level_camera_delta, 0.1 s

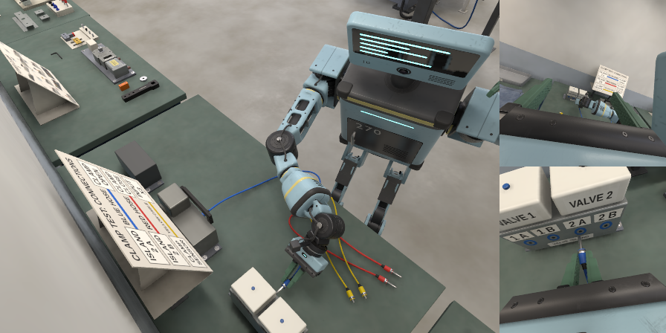R 72 966 379, -53 73 -44, -65 -1 76, 14. L 569 502 575, -80 7 -59, -59 -17 79, 110. Base. Camera 1025, -3 76 65, 100 4 0

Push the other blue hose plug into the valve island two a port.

R496500499500499500486 L500500500 B500500500
